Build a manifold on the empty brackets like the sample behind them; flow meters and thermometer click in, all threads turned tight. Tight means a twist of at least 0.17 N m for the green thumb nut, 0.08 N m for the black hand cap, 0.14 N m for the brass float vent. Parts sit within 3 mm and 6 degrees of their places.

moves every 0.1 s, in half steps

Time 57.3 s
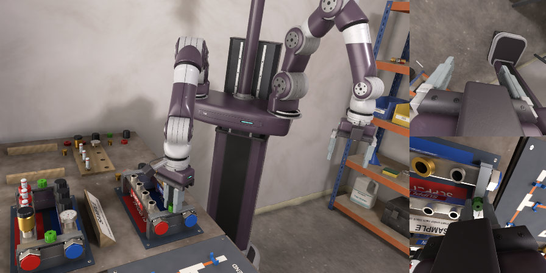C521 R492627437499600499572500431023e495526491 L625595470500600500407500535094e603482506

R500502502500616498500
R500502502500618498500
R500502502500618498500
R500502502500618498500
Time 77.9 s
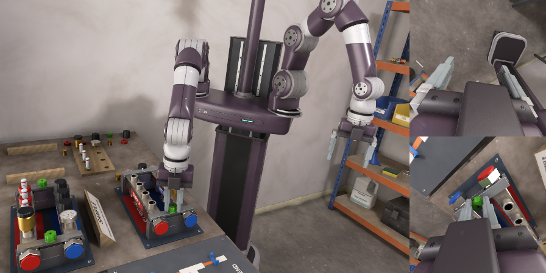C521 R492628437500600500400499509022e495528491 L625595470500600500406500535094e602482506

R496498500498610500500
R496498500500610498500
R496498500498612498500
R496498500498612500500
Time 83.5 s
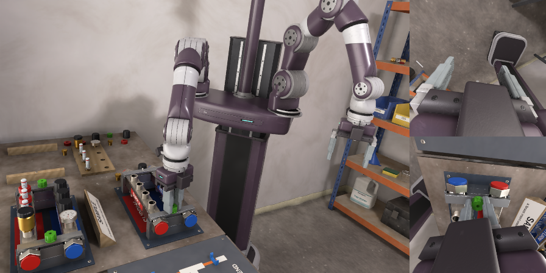C521 R492628437500600500422500437023e495528492 L625595470500600500406500535094e602482506

R498498500498616498500
R498498500498616500500
R498498500500614498500
R496498498500614498500
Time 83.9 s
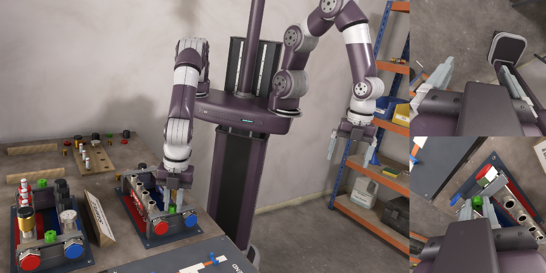C521 R493628437500600500402500520023e495528492 L625595470500600500406500535094e602482506

R496498498498616500500
R494498499498616500500e500494496 Le500502500
R494498499498616500500
R494498501498614500500
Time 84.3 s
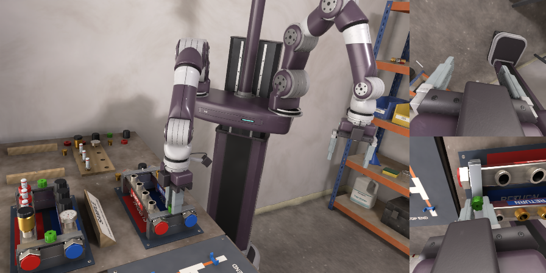C521 R493628437500600500452500588023e495528491 L625595470500600500406500535094e602482507

R492498501498614500500
R492498501500608500500
R492498503500570500504
R496498502498524500504
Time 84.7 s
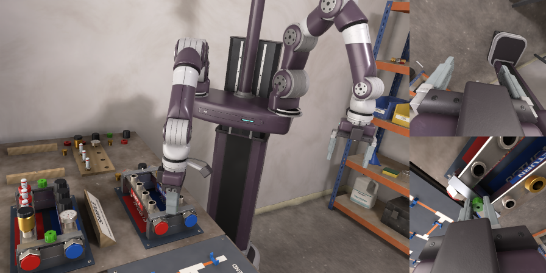C521 R492628437500600500512500599024e495528491 L625595470500600500407500536094e602482507

hold
hold
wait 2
R496498502500528500490
R498498502500554500500
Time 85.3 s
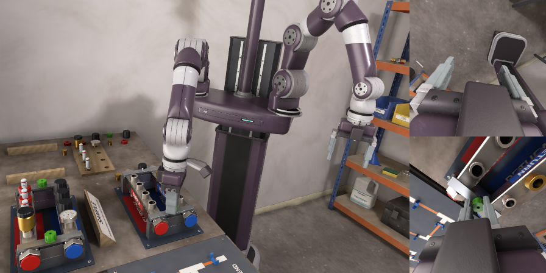C521 R492628437500600500519500598024e495528491 L625595470500600500407500535094e602482507

R498498502500564500500
R498498502500560500500
R498498502498538500500
hold
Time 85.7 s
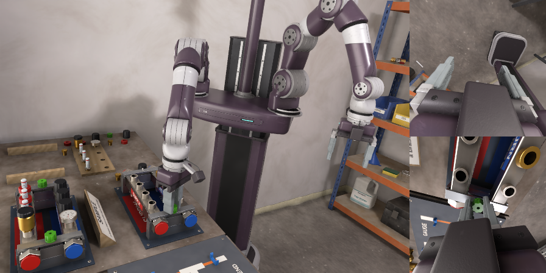C521 R492628437500600500555500583023e495528491 L625595470500600500407500535094e602482507

hold
R500498500500526500500
R500498500500552500500
R498498500498562500504
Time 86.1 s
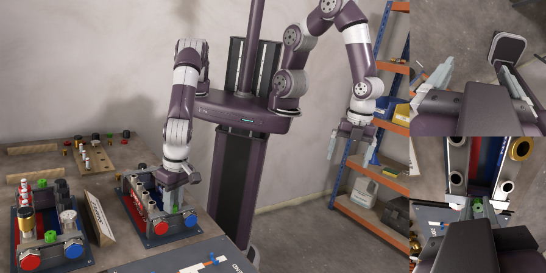C521 R492628437500600500570500571022e495528491 L625595470500600500407500535094e602482507

R498498500498562500500
R498498500498540500500
hold
hold
